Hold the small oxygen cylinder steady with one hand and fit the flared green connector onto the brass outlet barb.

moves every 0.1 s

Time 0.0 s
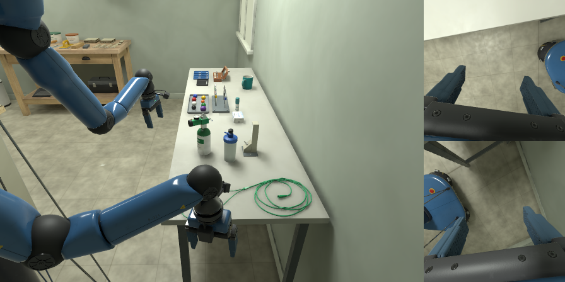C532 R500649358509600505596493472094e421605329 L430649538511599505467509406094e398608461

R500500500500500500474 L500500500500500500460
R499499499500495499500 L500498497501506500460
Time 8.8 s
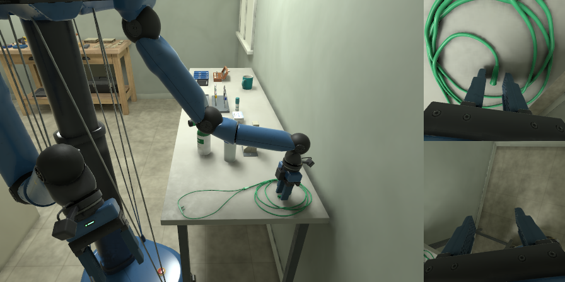C532 R456619324542584466413527459068e379617383 L567677436488599497521500402031e497603453

L499505500
L500505500
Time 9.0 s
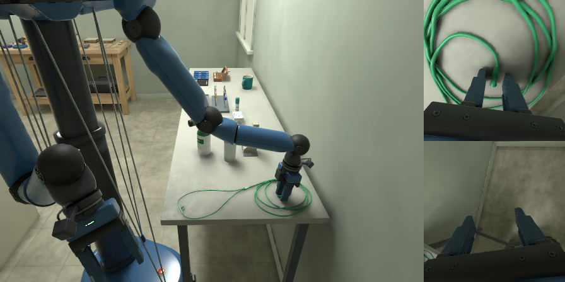C532 R456619324542584466413527459068e379617383 L567678436488599497521500402031e497603453

L500505500
L500500500
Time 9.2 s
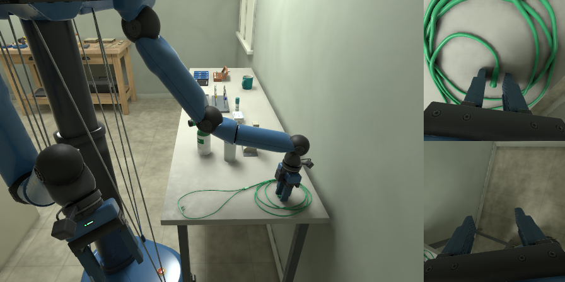C532 R456619324542584466413527459068e379617383 L567678436488599497521500402031e497603453

hold
hold
